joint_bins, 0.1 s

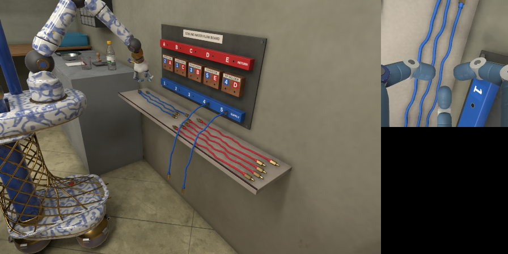R joints -4 30 -13 108 -123 -33 138, 599 30 915, 39 31 -87, 91 -23 33, 25, tips 0 -20 133, 18 10 133, -18 10 132. Torso joints 513. Base. Camera -50 -1236 1314, 56 69 -46, 79 -61 4

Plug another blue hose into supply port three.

121 134 129 122 124 125 130 45 128 128 128 128 128 128 128 128 128 128 128 128 128
